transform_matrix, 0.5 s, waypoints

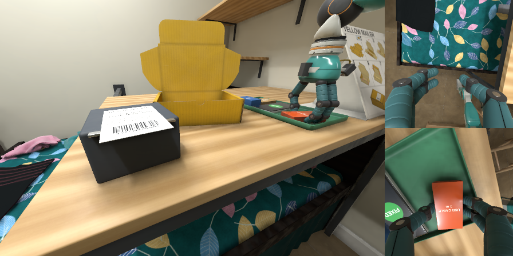R 372 -482 860, 0 0 -100, -92 39 0, 45, tips 0 -31 145, 12 31 146, -12 31 146. L 437 321 984, 18 0 -98, 1 -100 0, 39, tips 0 29 145, 12 -28 146, -12 -28 146. Base. Head -26 24. Camera 183 -40 980, 82 -40 -41, -44 -90 0
right matrix: -0.388 -0.921 -0.004 0.372 -0.921 0.388 0.003 -0.482 -0.001 0.005 -1.000 0.860; gripper: 0.045; thumb: 0.000 -0.031 0.145; index: 0.012 0.031 0.146; middle: -0.012 0.031 0.146
left matrix: 0.983 0.008 0.183 0.437 0.009 -1.000 -0.002 0.321 0.183 0.004 -0.983 0.984; gripper: 0.039; thumb: 0.000 0.029 0.145; index: 0.012 -0.028 0.146; middle: -0.012 -0.028 0.146
base: 0.000 0.000 0.000
head: -0.453 0.420

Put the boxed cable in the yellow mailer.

right matrix: -0.388 -0.922 -0.003 0.372 -0.922 0.388 0.003 -0.482 -0.001 0.004 -1.000 0.906; gripper: 0.030; thumb: 0.000 -0.013 0.140; index: 0.012 0.017 0.143; middle: -0.012 0.016 0.143
left matrix: 0.983 0.008 0.183 0.437 0.009 -1.000 -0.002 0.321 0.183 0.003 -0.983 0.984; gripper: 0.040
head: -0.454 0.422
